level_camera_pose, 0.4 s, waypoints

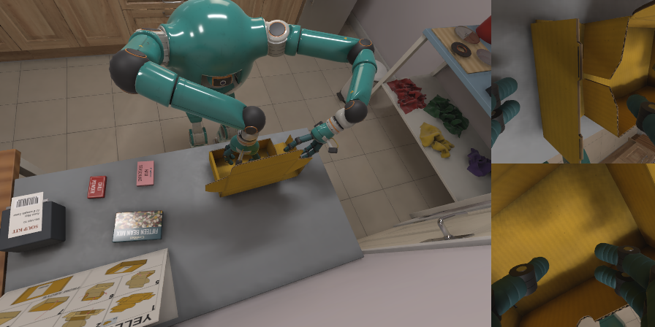R 88 724 335, -1 100 -5, -98 0 21, 41, tips 0 -31 145, 12 27 146, -12 27 146. L 301 723 390, -56 79 -24, -78 -60 -17, 100, tips 0 59 146, 12 -58 147, -12 -58 147. Base. Camera 798, 14 90 41, 99 -15 0
R522681334499600495402500521041t500500500i500500500m500500500 L575681347444579476422440483100t500500500i500500500m500500500 B500500500

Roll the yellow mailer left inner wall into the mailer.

R523692334499600495403500523044t500499501i500502501m500502501 L575685347437575480428434479100i500501500m500501499
